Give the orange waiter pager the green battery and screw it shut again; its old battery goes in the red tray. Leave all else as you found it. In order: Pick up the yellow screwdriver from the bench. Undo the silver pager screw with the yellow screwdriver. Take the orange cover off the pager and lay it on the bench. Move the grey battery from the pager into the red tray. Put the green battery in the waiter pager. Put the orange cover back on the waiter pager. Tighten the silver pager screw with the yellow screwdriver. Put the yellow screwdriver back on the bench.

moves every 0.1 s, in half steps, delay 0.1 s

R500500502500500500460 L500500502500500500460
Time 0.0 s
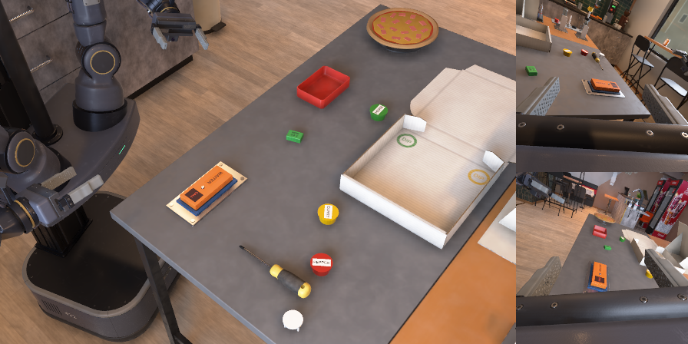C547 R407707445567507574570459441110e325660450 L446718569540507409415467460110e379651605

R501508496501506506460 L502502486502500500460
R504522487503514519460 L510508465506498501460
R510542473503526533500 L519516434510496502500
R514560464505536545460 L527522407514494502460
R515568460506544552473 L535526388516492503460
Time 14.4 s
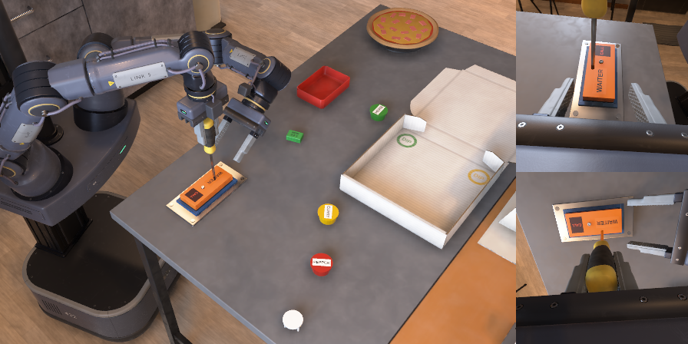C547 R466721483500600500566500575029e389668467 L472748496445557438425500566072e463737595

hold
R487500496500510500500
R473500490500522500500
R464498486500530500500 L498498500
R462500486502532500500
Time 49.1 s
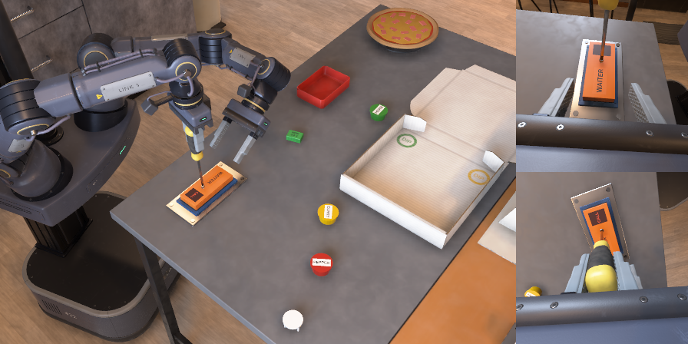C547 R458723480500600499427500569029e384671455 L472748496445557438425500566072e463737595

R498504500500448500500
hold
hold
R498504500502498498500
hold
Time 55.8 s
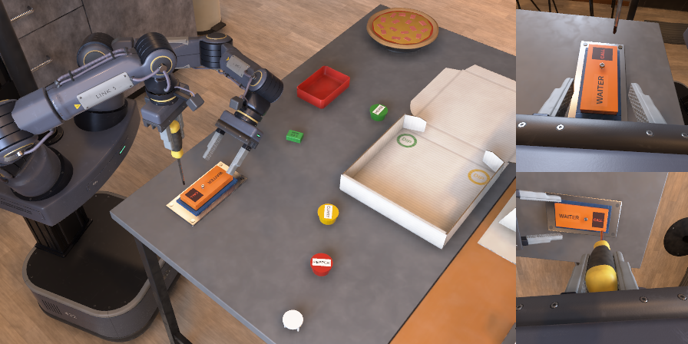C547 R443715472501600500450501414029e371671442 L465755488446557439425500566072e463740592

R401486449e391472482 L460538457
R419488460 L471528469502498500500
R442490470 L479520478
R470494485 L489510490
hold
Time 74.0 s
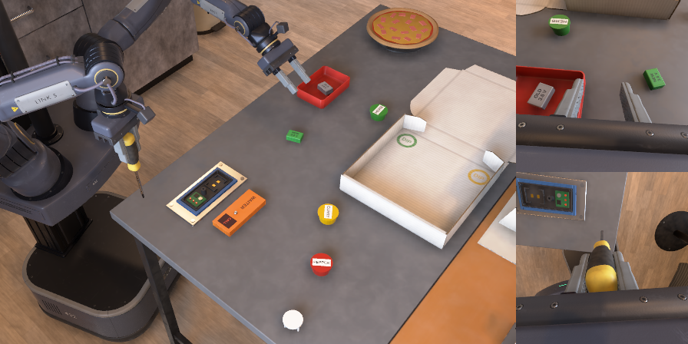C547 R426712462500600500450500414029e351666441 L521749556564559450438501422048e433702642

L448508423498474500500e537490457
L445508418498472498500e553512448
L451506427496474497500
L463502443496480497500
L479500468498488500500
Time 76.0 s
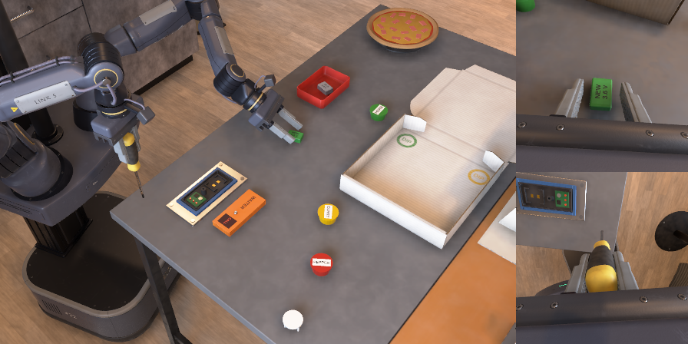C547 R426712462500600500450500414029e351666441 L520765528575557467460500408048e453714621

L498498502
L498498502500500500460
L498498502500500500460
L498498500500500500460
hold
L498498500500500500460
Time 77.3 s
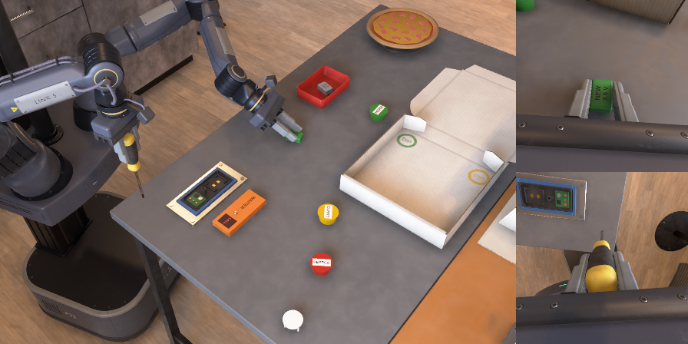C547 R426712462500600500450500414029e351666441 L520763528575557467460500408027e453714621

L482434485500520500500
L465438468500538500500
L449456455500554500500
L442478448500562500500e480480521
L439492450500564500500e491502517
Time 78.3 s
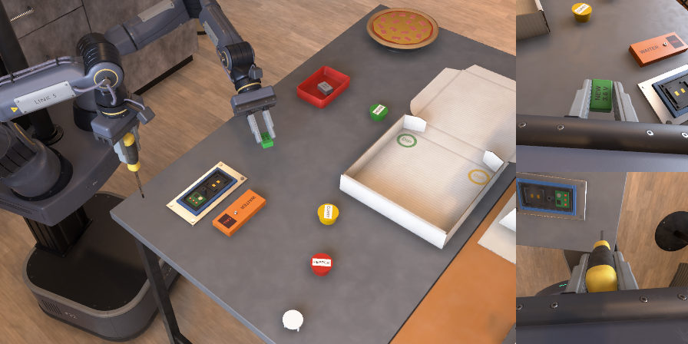C547 R426712462500600500450500414029e351666441 L496751508521557421403500475027e451721626

L429496454500570500500
L430496456500570500500
L432496458500568500500
L432494460500568498500
L431496462500568498500
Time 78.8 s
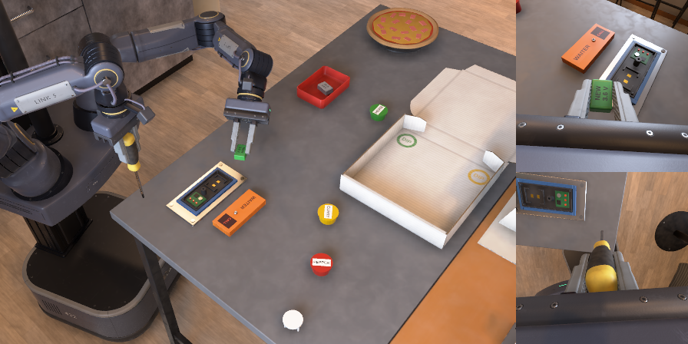C547 R426712462500600500450500414029e351666441 L478750497472557423406500535027e460735609

L435498463500564500500
L446508469500550500500
L461520475500530500500
L480518487500512500500
L491508494
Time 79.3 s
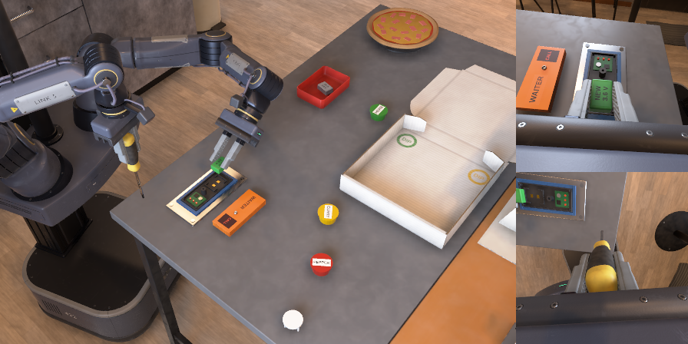C547 R426712462500600500450500413029e351666441 L467753489446557439425500566027e463738593

L498500502
hold
hold
hold
L489512490512500502500
L483526483522500504500
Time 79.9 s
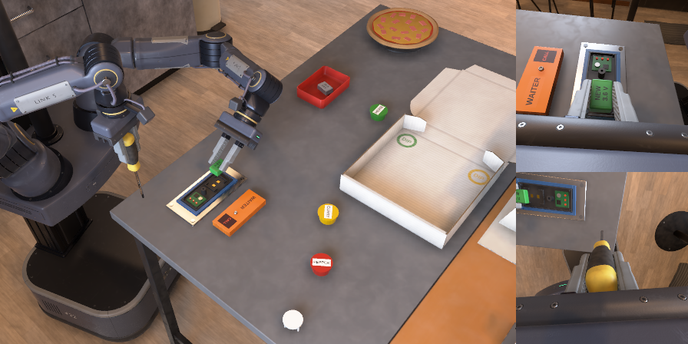C547 R426712462500600500450500414029e351666441 L467753490446557439425500566027e463738593

L483532483522500504500
L489528492514500502500
L494522497
L498514500
L498508502
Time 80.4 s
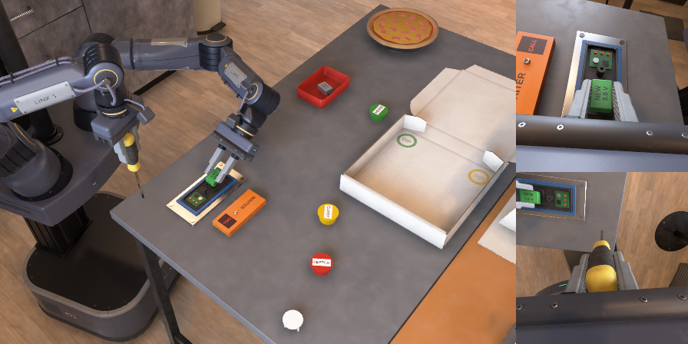C547 R426712462500600500450500414029e351666441 L464760486444564447425489566027e463737587

L498504502
L498502498
L499500494
L499498494
L499498496
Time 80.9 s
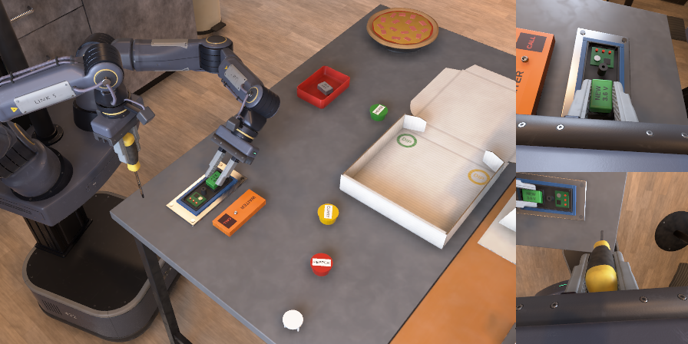C547 R426712462500600500450500414029e351666441 L464761486444564447425489566027e463737586

L498502500492500497500
L498504500485500495500
L498506502480500497500
L499506504480500497500
L499508504
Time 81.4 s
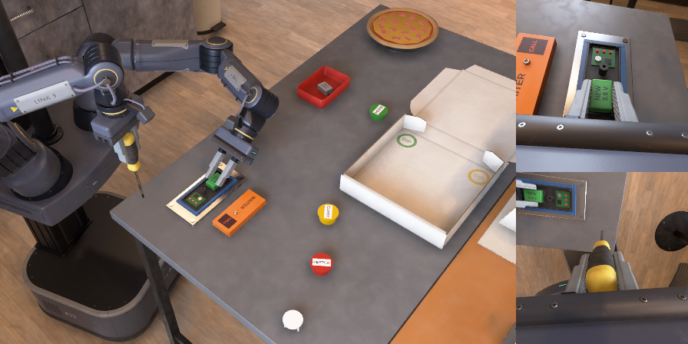C547 R426712462500600500450500413029e351666441 L464762486445559441425497566027e463742591

L499508504
hold
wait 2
L498502502
L498496502
L498494502
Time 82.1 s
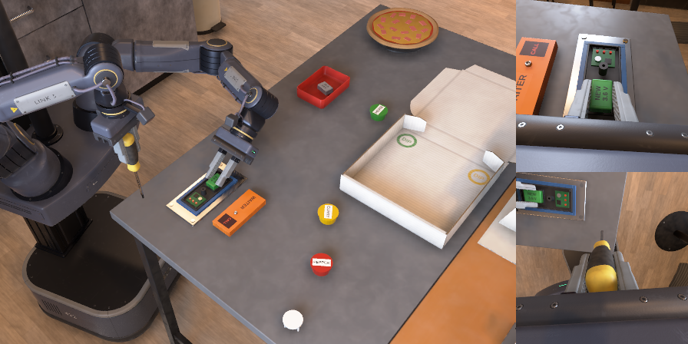C547 R426712462500600500450500414029e351666441 L464763486446557439425500566027e463743592

L498492502
hold
hold
hold
R498498500500516500500 L498500502
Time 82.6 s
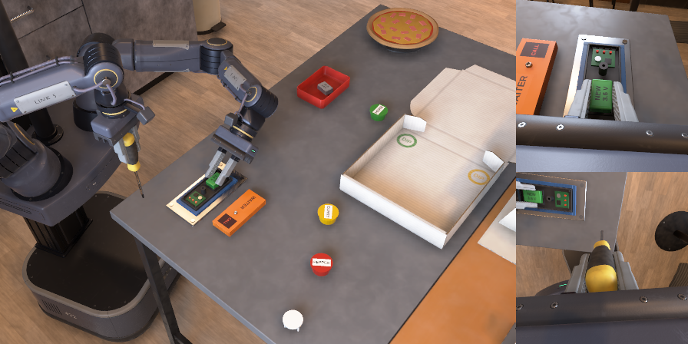C547 R426712462500600500450500414029e351666441 L464762486446558439425500566027e463742592

R498498500500530500500 L498502502
R498498500500536500500 L500504502
R498498500500532500500 L500504500498500500511
R498498502500520500500
hold
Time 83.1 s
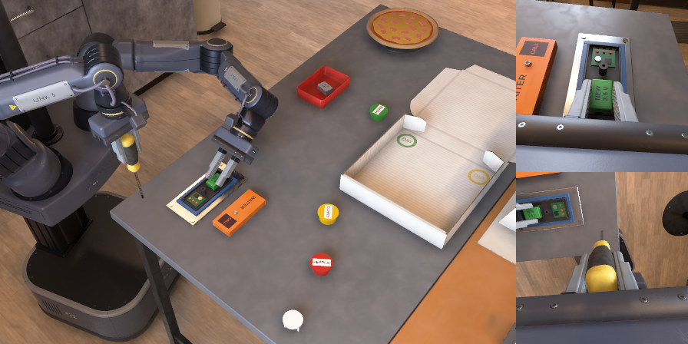C547 R425712462500600500430500429029e350664443 L464763486446557439425500566027e463743592

R498498502500502500500 L498500502
hold
hold
L500496502
L505480507
L510462514500500500534
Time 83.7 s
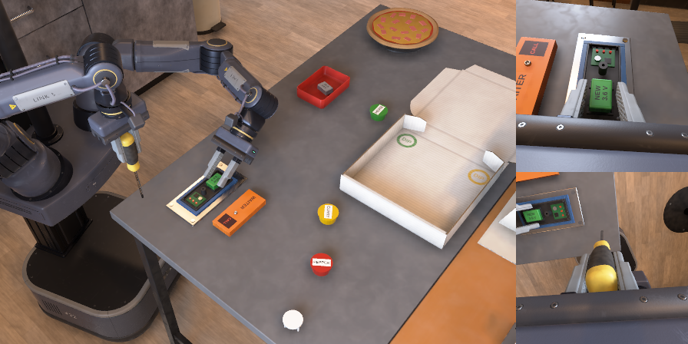C547 R425712462500600500429500430029e350664443 L464762486446557439425500566038e463743592

L520448515
L531446511
L553460488
L573482465
R500500500 L579500452
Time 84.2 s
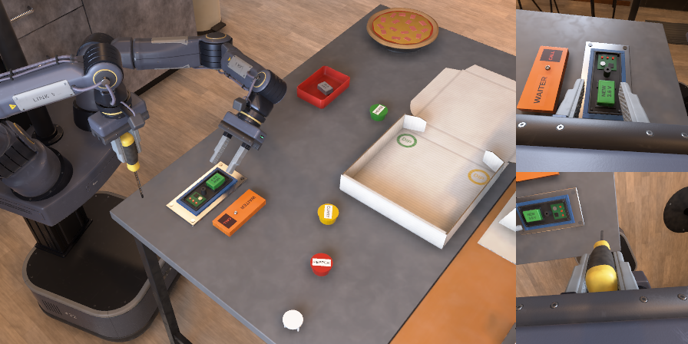C547 R425712462500600500429500429029e350664443 L473752487446557439425500566059e464735584

L575508450
L564510456
L551508464
L530506479
L511504492
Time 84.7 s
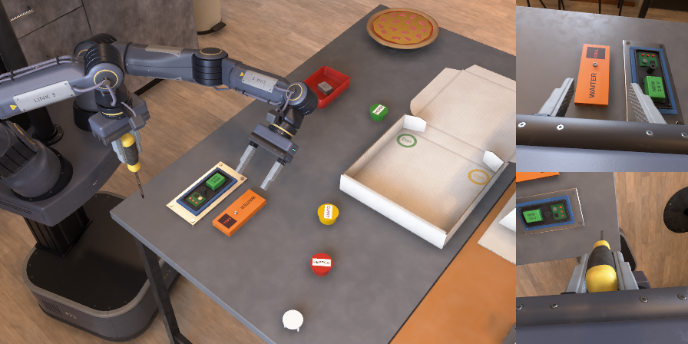C547 R426712462500600500429500429029e350664443 L490753476445557439425500567072e459729557

hold
L500500502
hold
hold
hold
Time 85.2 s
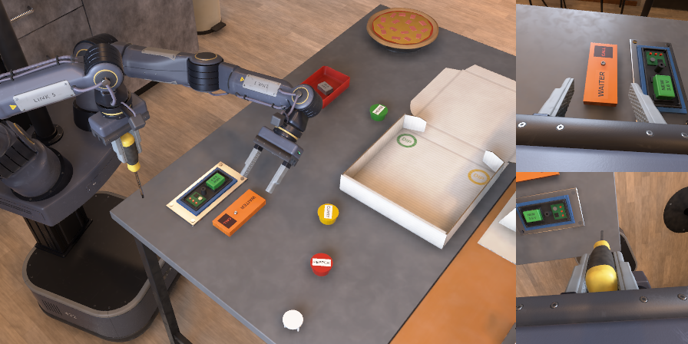C547 R426712462500600500429500429029e350664443 L491754475446557439425500566072e459729556

hold
hold
L495498503
hold
R497498504 L497498504
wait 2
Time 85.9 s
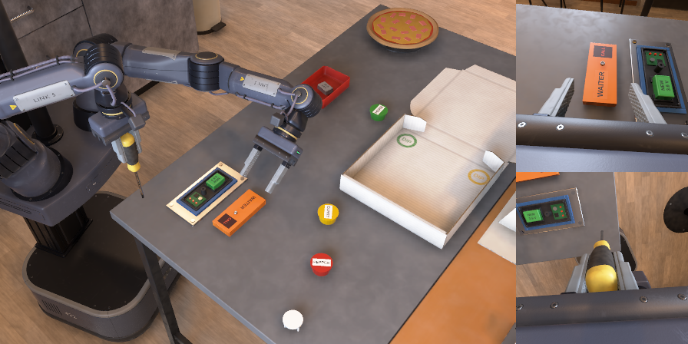C547 R426712462500600500429500429029e350664443 L491754475446557439425500566072e459729556

L486510490
L473524477
L463538464
L458542457
L460540459502500500500
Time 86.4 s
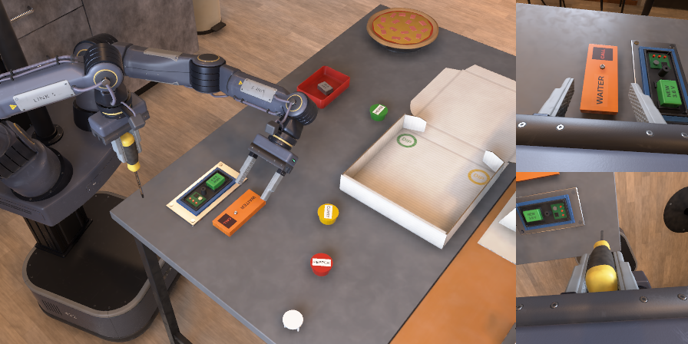C547 R426712462500600500429500429029e350664443 L486759470446557439425500567072e460735558

L467532468
L475522478
L482516485
L491506492
hold
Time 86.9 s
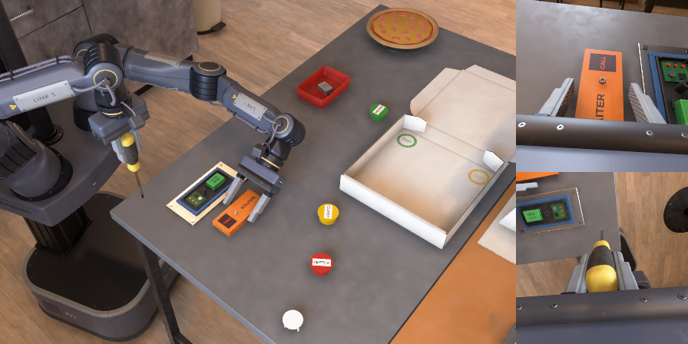C547 R426712462500600500429500429029e350664443 L479766463446558439425499566072e459738557

hold
L498498502500500500460
L498498502500500500460
L498498502498500500460
L500498502498500500460
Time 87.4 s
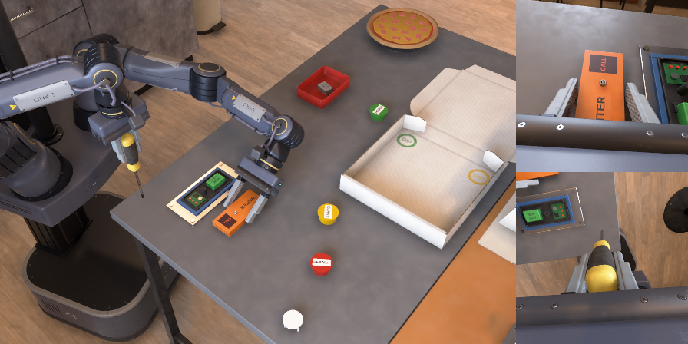C547 R426712462500600500429500429029e350664443 L479766462446558439425500566056e459738557

L500500502500500500490
L498500502500500500490
L498500502500500500490
hold
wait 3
L498478502
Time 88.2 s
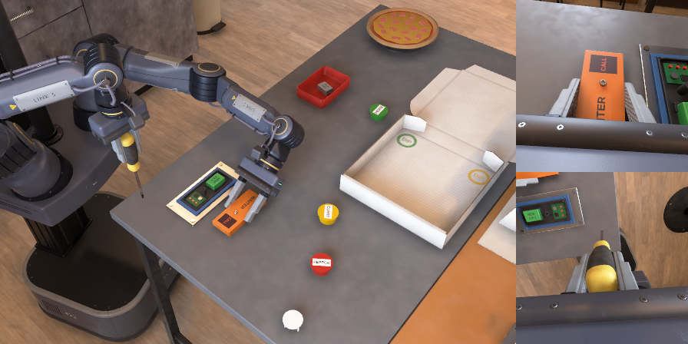C547 R425712462500600500429500429029e350664443 L479766462446558439425499566056e459738556

L495458503
L484438514
L469440527
L450458546
L431480560
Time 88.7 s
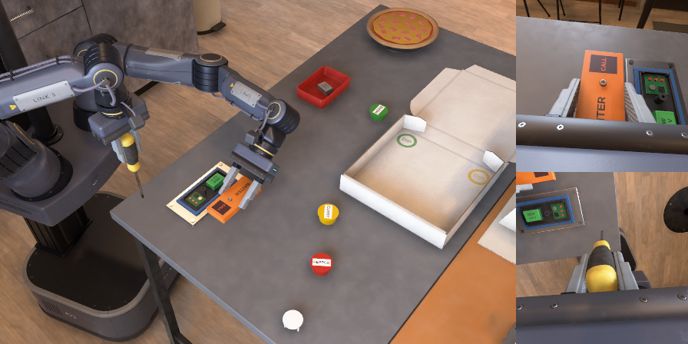C547 R425712462500600500429500429029e350664443 L474755467446558439425500566056e462735567

L424494567
L427500563
L446508546
L465518529
L484524512
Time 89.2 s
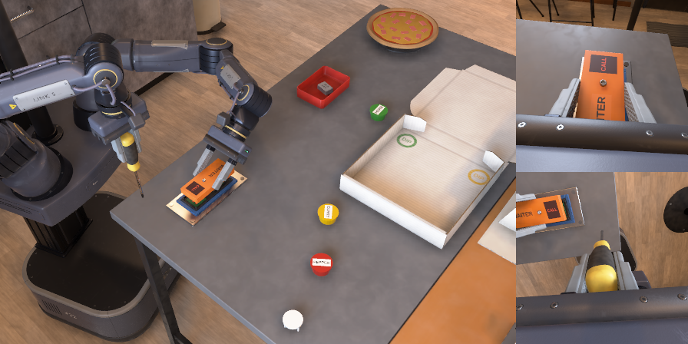C547 R425712462500600500429500429029e350664443 L459756480446558439425500566056e463739587

L495526505
L498516502
hold
hold
hold
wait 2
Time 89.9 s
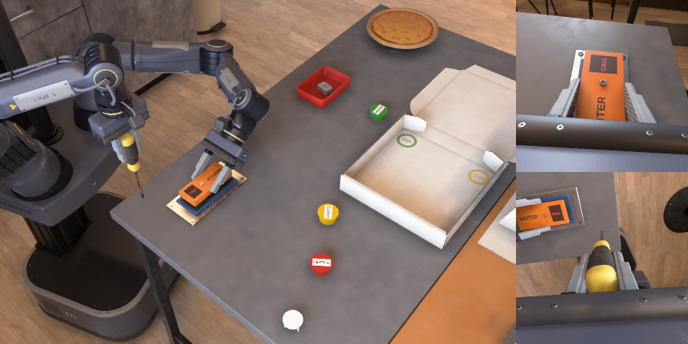C547 R426712462500600500429500429029e350664443 L458760481446558439425500566056e463741588

L502500500
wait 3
L498500500
hold
L498502500
L498502500
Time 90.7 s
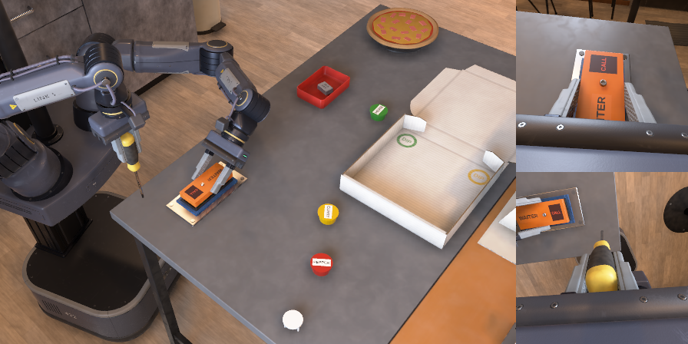C547 R426712462500600500429500429029e350664443 L459760480446558439425500566056e463742588

hold
hold
hold
L498500502
L498502502
hold
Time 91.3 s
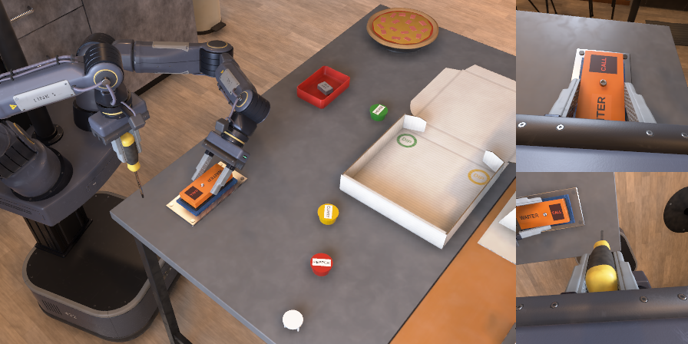C547 R426712462500600500429500429029e350664443 L458761480446558439425500566056e463742588

L500502502
hold
hold
hold
L498500502
hold
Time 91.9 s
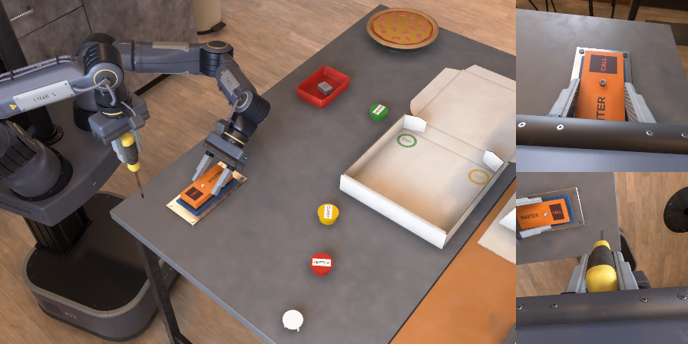C547 R426712462500600500429500429029e350664443 L459761480446558439425500566056e463742588

L498500500504500501500
L496498497506500503500
L497498495508500503500
L500500498508500503500
L502500502
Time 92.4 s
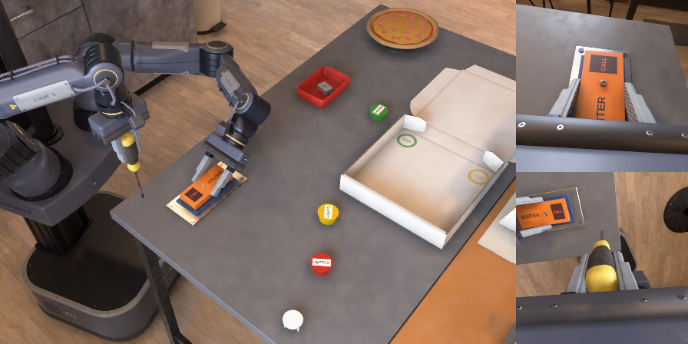C547 R426712462500600500429500429029e350664443 L458762480444559442425495566056e463741586

L505500507
L505500507498500502500
L503502505497500504500
L499502506
L495500507498500500500
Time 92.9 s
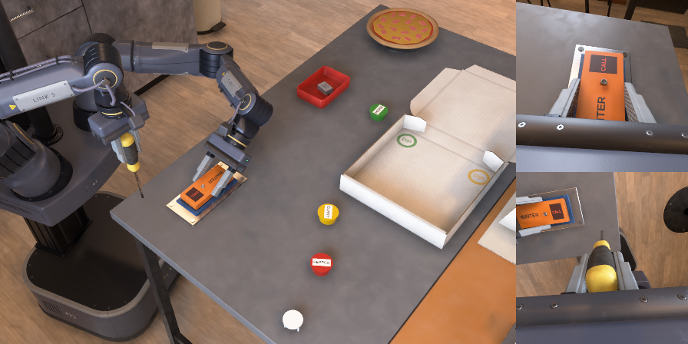C547 R425712462500600500429500429029e350664443 L459762480443558442426494566056e463742586

L493502507496500497500
L495502503495500495500
L496502501495500495500
L498504502497500495500
L498504500
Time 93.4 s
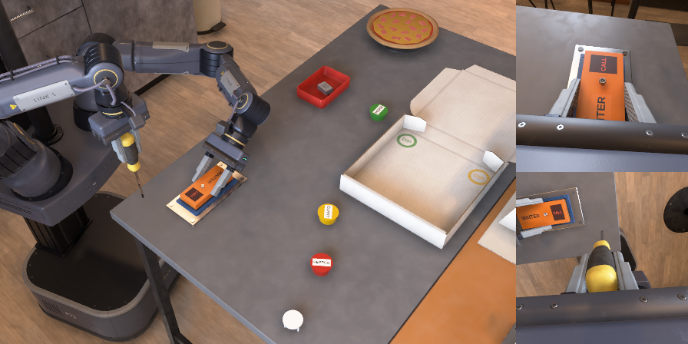C547 R426712462500600500429500429029e350664443 L458763481446558439425500566056e463743589

hold
hold
L500502500
L498500500500500500514
hold
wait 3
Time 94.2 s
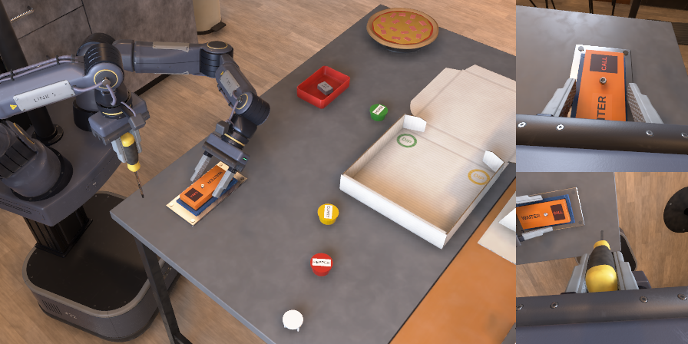C547 R426712462500600500429500429029e350664443 L458763480446558439425499566070e463743588

hold
R502498502 L501496504
R516502513500494500500 L508488511
R534508528500486500500 L520476524498500500500
R557514546498478500500 L531464535
R573516559498472498500 L539458545
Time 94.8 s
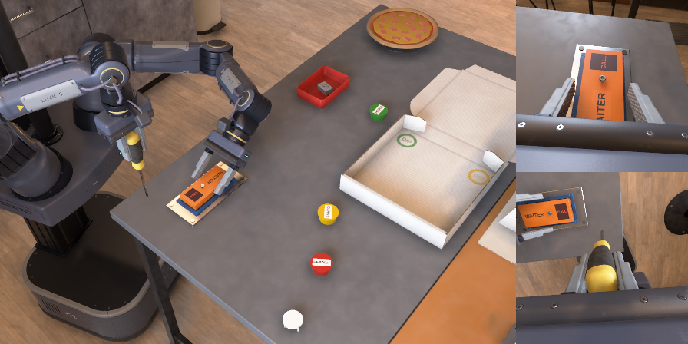C547 R430713466500600500434500425029e359667442 L461760483446557439425500566070e463741591

R583518564500470498500 L541454549
R585518565500470498500 L541454549
R584518567500468500500 L532460540
R577516561500470498500e597542538 L522472528
R563514549500476498500 L510486514
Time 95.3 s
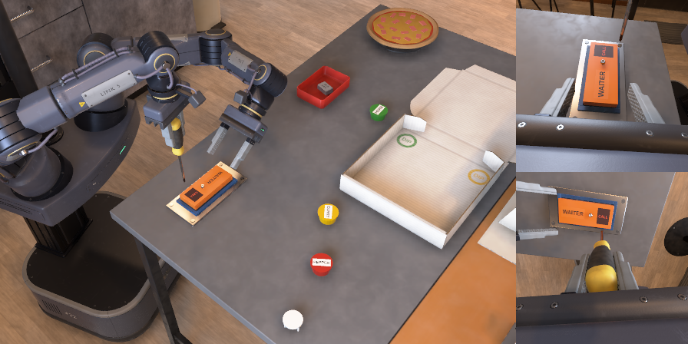C547 R452718482500600500456500410029e386676448 L471749494446557439425500566070e463735595

R545510534500484498500 L503494507
R522504516500492498500
R503500505
hold
R496498499500500500500
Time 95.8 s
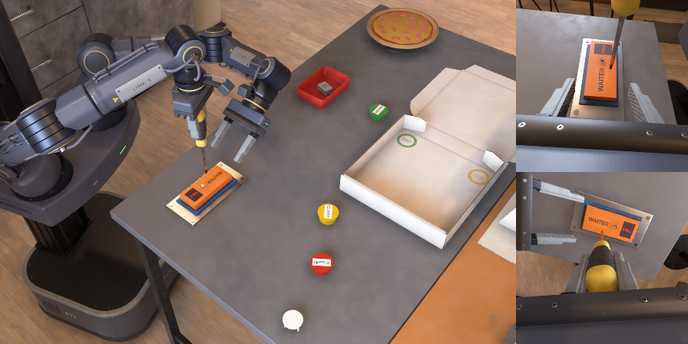C547 R460720488501600500466500406029e392680452 L472748496446557439425500566070e463735595

R498498500
hold
hold
L498498498
hold
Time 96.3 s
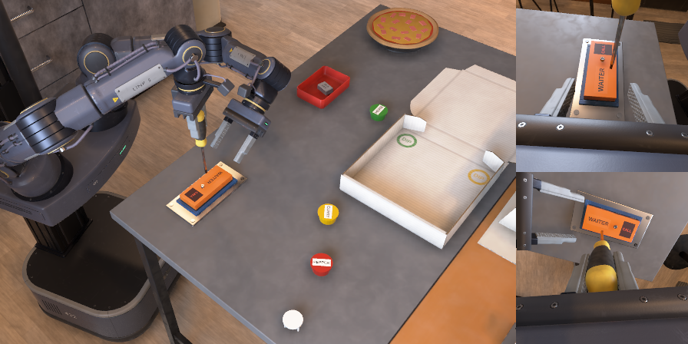C547 R460720488501600500466500406029e392680452 L472748496446557439425500566070e463735595

hold
hold
R494498485
R490498472
R488498462
R488500464498500500500
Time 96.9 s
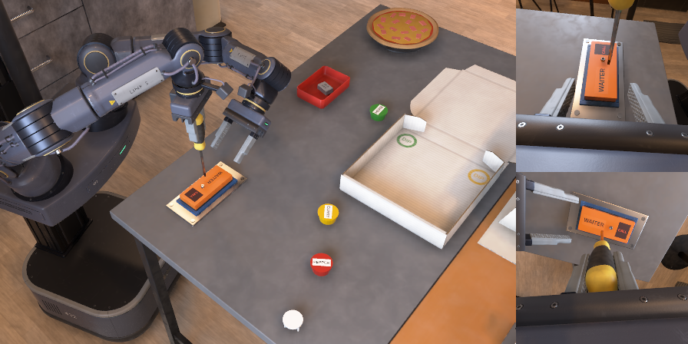C547 R459720483501600500466500406029e390679450 L472748496446557439425500566070e463735595

R490506476
R494510489
R496510497
R498508500
R498510500
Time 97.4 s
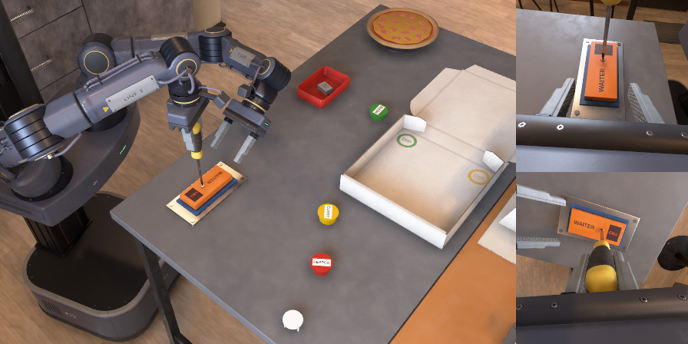C547 R458723480501600499466499406029e388679447 L472748496446557439425500566070e463735595

R498510500500504500500
R498508500500528500500
R498508500500556500500 L498500500
R498508500500584500500
R498506500500604500500e498490510
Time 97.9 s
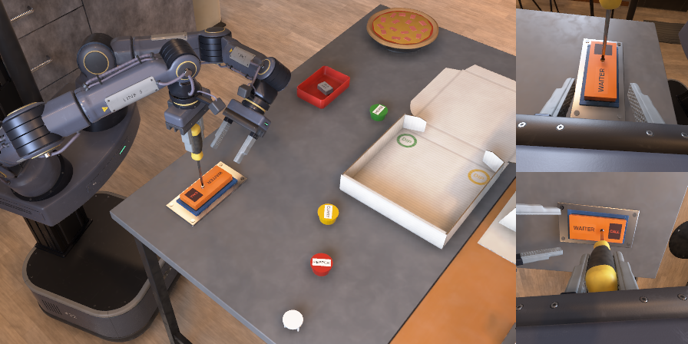C547 R458723480501600499435500424029e387677448 L472748496446557439425500566070e463735595

R498506500500614500500
R498506500500618500500
R498506500500620500500
R498506500500622502500
R498506500500618502500e500490512
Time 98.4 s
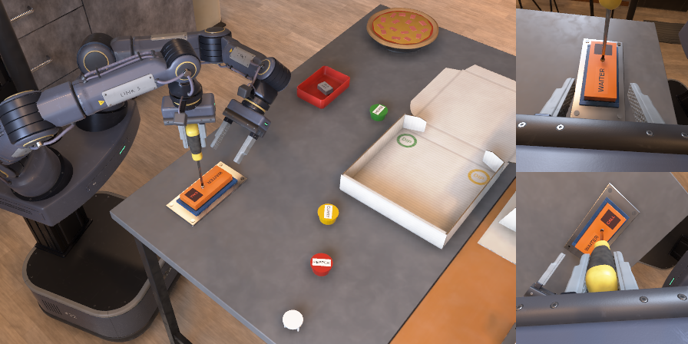C547 R458723480500600499401500516029e385673453 L472748496446557439425500566070e463735595

R496506499500618500500
R496506501500620500500
R498506502500616502500
R498506502500618502500
R498506500500618502500e498494514
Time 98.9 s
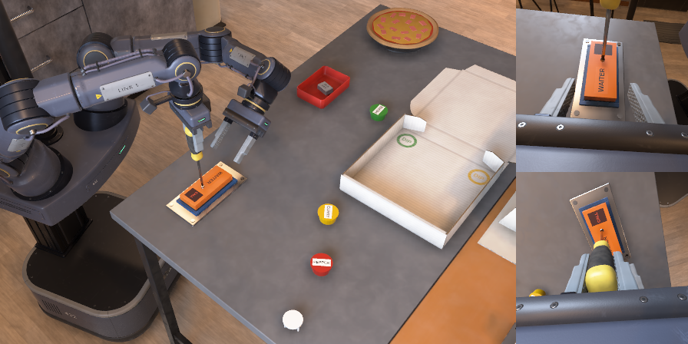C547 R458723480499600500464500593029e384669457 L472748496446557439425500566070e463735595

R496506499500618500500
R496506499500620500500
R496506501500620500500
R498506502500618502500
R498506502502618502500
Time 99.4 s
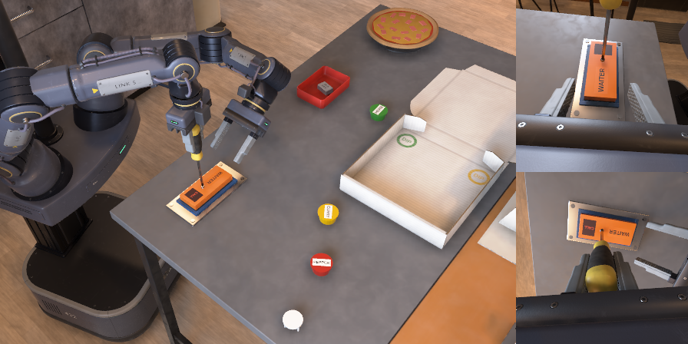C547 R458724480500600500554500584029e382667460 L472748496446557439425500566070e463735595

R498506502502618500500e498494514
R498506502500618500500
R498506502500616500500
R498506502500606500500
R498506502500586500500
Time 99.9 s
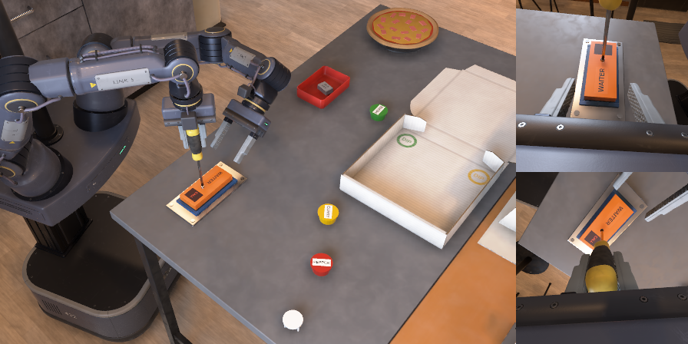C547 R458724480500600500599500490029e380663466 L472748496446557439425500566070e463735595

R498506502500552500500
hold
hold
hold
R498498500502490500500
